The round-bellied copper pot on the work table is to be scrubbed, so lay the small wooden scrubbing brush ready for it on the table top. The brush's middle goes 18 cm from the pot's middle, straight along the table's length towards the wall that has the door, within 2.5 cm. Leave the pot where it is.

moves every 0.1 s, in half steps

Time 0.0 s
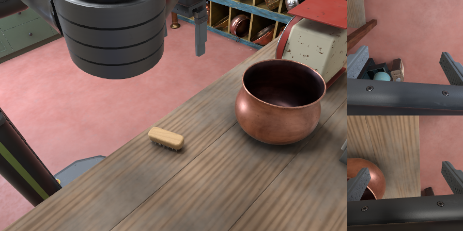C545 R499573380500600500432500573110e484523309 L495581481500600500432500574110e425544468

R497498499500500500492 L496498500
R493502494500506500500
R486508489500514500484
R478512481500522500500
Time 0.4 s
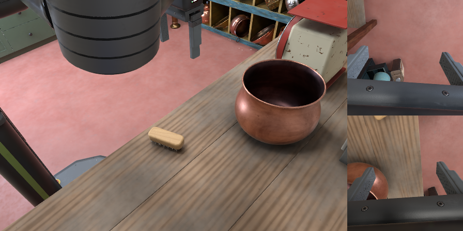C545 R497575379500600500438500578094e483521308 L496581481500600500432500574110e425544468

R475518474499530498492
R471522469499536498500
R467526466502536499492
R467528466502534499500
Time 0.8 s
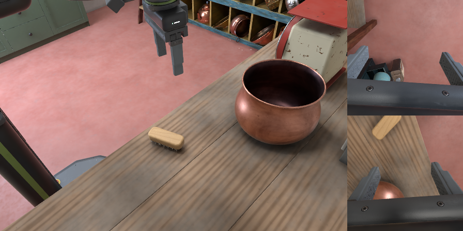C545 R491581372501600500460500592078e481503304 L495581481500600500432500574110e425544468

R470528467500534500492
R472532471500534500500
R472536473500534500500
R474540472500534500500
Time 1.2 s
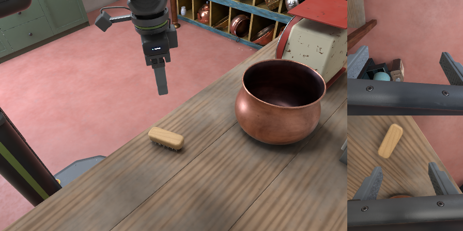C545 R486589366501600500486500599070e479496304 L495581481499600500432500573110e425544469

R475542474500534500500
R479544479500536500500
R481546482500536500500
R483546486500534500500
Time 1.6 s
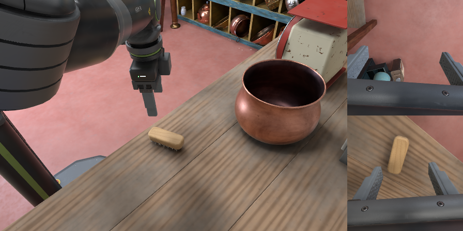C545 R482600361500600501513499599070e467518295 L495581481500600500432500574110e425544468

R483542488498534501500
R489538490498534501500
R492532493500534500500
R493526494499530498500
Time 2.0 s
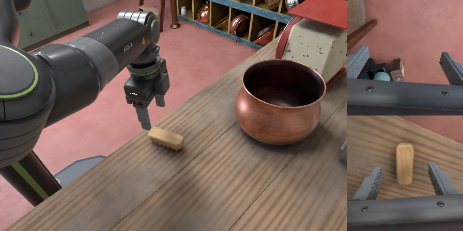C545 R480608359500600500539500592070e456534293 L495581481500600500432500574110e425544469

R492518497499522498500
R495510498500514500500
hold
hold
hold
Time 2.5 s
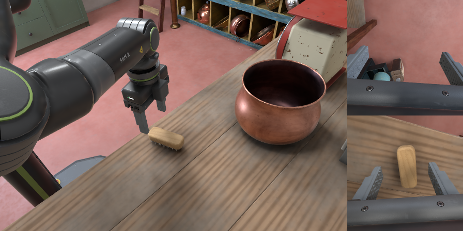C545 R479610359500600500547500588070e453538293 L495581481500600500432500574110e425544469

hold
R496498500
R496496500
R496496500
hold
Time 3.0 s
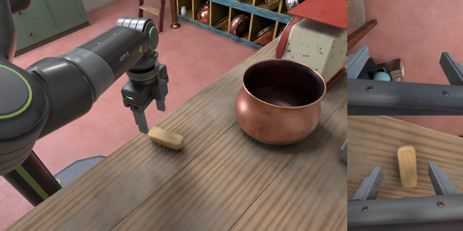C545 R479610359500600500547500589070e453538293 L495581481500600500432500574110e425544469

hold
R511518495
R526538490
R525548491500498500500
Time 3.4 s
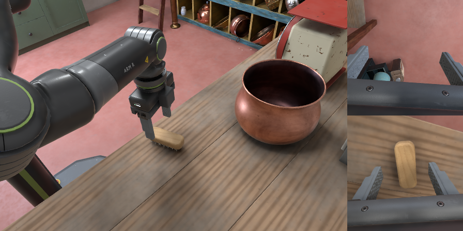C545 R483616358500600500546500589070e451542294 L495581481500600500432500574110e425544469

R516552493
R507548497
R499540498
R497528499
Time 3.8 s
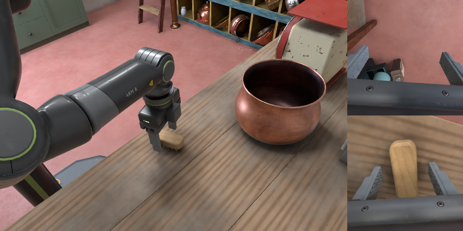C545 R485626357500600500546500589070e444554298 L495581481500600500432500574110e425544469

R498516501
R498508501
hold
R497498499 L496498500
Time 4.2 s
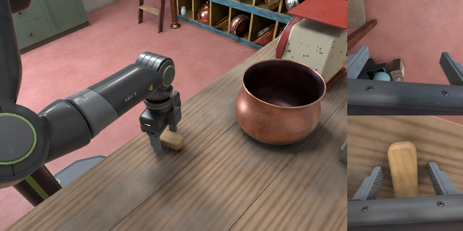C545 R485628357500600500546500589070e442557300 L495581481500600500432500574110e425544469

R497496499500500500460
R497498499500500500460
R497498499499500498460
hold
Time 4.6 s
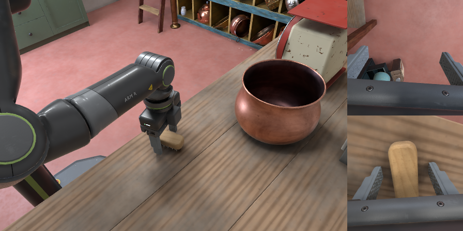C545 R485628357500600500546500589068e442556299 L495581481500600500432500574110e425544469

hold
R496498502500500500460
R496498502500500500460
R498498501502500499464
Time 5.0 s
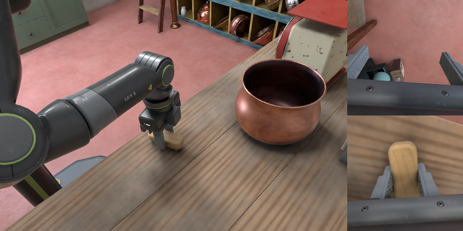C545 R485628357500600500546500589035e442557300 L495581481500600500432500574110e425544469

hold
hold
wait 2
R497478499
R497456499
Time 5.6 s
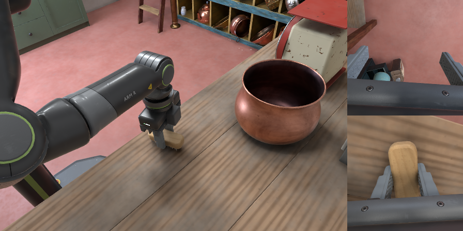C545 R485626357501600500546500589034e443554298 L495581481500600500432500574110e425544469

R498442501
R498438501
R496448500
R496462502
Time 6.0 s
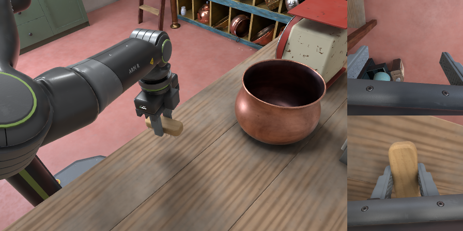C545 R485614357501600500546499589034e453539293 L495581481500600500432500574110e425544469

R496480502
R497492499
hold
hold
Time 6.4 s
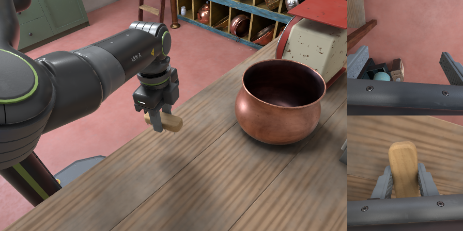C545 R485611357500600500546499589034e456535293 L495581481500600500432500574110e425544469

R521494488500504500500
R549488478500512500500
R571486468500518500500
R584488462499520498500
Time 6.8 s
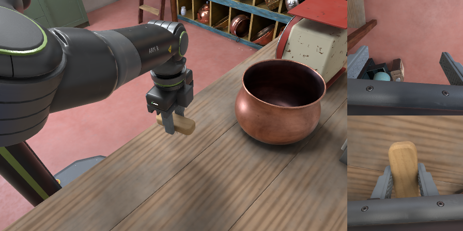C545 R495610352500600500553500585034e463524293 L495581481500600500432500574110e425544469

R589494458499520498500
R586502457500522500500
R579518460500522500500
R568534467499520498500
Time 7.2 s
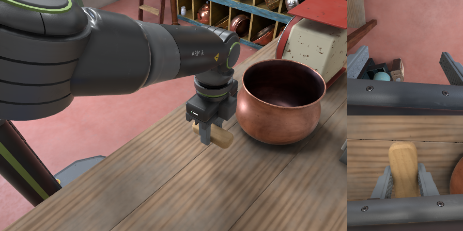C545 R515611343499600500566500575034e468524296 L495581481500600500432500574110e425544468

R547546477499516498500
R527554486499512498500
R510552493
R502542499499502498500
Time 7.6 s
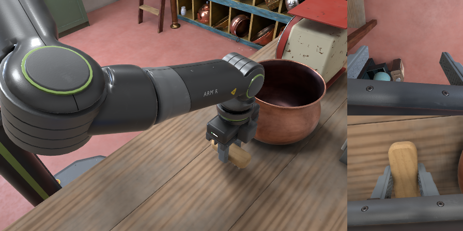C545 R523623339500600500573500569034e466541301 L495581481500600500432500574110e425544468

R498530501
R496518500
R496508500
hold
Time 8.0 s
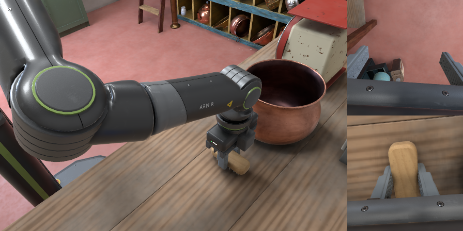C545 R523628339500600500573500568034e464546303 L495581481500600500432500574110e425544469

hold
R498498501500500500536
hold
hold
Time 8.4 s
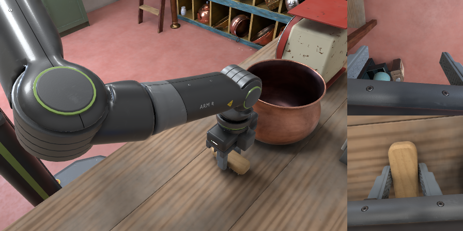C545 R523628339500600500573500568047e464547303 L495581481500600500432500574110e425544469

hold
hold
hold
R497484499
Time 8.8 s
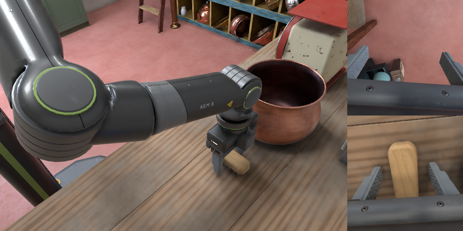C545 R523628339500600500573500568070e464547303 L495581481500600500432500574110e425544469

R496460500
R495436504
R494416507
R491406515
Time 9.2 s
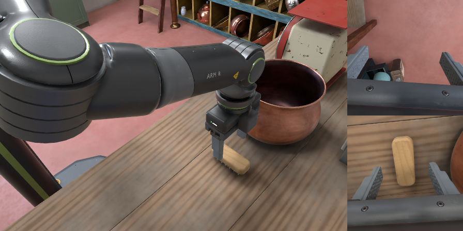C545 R522612341500600500573500568070e468532299 L495581481500600500432500574110e425544469

R486406524
R482416534
R478426543
R477442541
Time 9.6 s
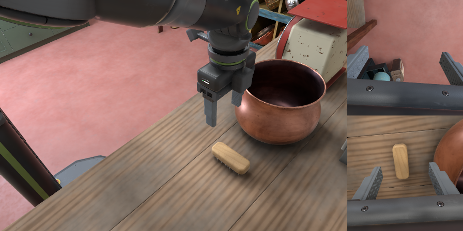C545 R519595349500600500573500568070e476506300 L495581481499600500432500574110e425544469

R480460533
R486478522
R491490509
hold
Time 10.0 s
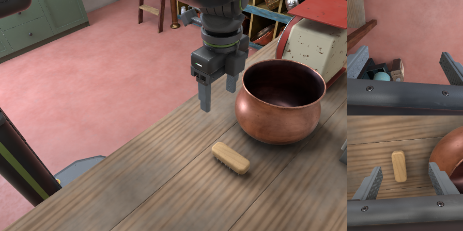C545 R517592353500600500573500568070e479499303 L495581481500600500432500574110e425544468

hold
hold
hold
hold
R494494496
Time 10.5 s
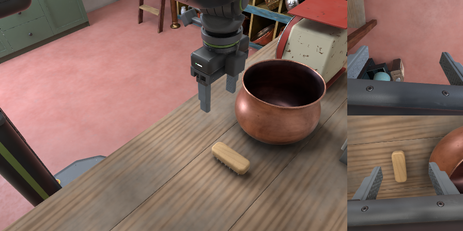C545 R517592353500600500573500568070e479500303 L495581481500600500432500574110e425544468

hold
hold
hold
hold
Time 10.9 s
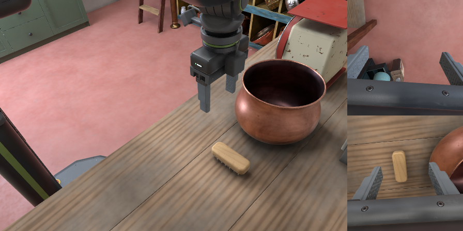C545 R517592353500600500573500568070e479498303 L495581481500600500432500574110e425544468

hold
hold
hold
hold
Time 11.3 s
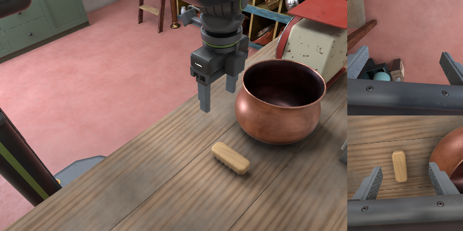C545 R517592353500600500573500568070e479498303 L495581481500600500432500574110e425544468

hold
hold
hold
hold
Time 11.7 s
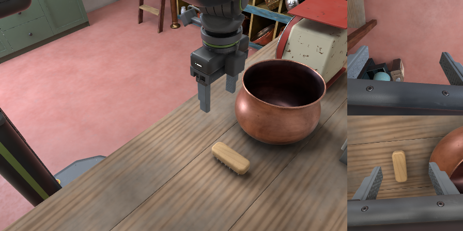C545 R517592353500600500573500568070e479498303 L495581481500600500432500574110e425544468

done
